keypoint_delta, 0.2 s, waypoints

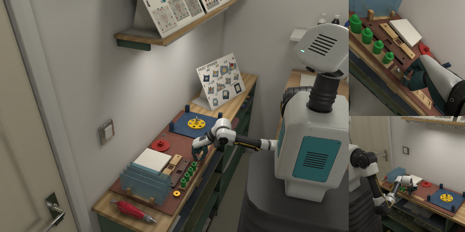R 116 936 1068, 0 100 0, -98 0 22, 4, tips 15 33 125, 16 61 126, 7 44 74, -10 40 66, -21 39 60. Base. Camera 970, -1 54 84, 100 1 0

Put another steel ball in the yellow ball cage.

R500500500496500501504501499t501504498i501496498m500500497r500500497l500500498 B500500500
